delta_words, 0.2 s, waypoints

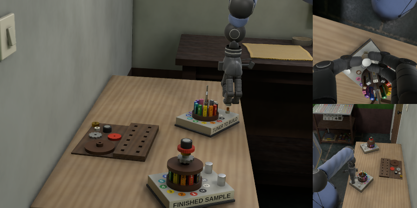R 293 634 1844, 0 100 0, 12 0 -99, 10, tips 0 -17 158, 15 16 160, -15 16 160. Base. Camera 718, 1 33 94, 100 -4 0

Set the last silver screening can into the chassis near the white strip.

R down 6 near 1 tipnear 4 tipright 1 close 10t500510496i500490495m500488493 B500500500
